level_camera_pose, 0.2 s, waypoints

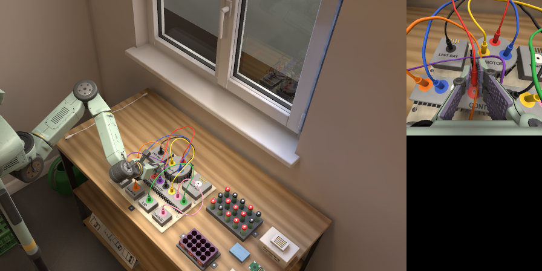R -142 1299 1075, 47 62 63, 80 0 -60, 12. Base. Camera 2170, 3 71 70, 100 -4 0
R465825519547562563580500440012 B500500500

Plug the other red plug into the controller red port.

R464828517547562563580500440010
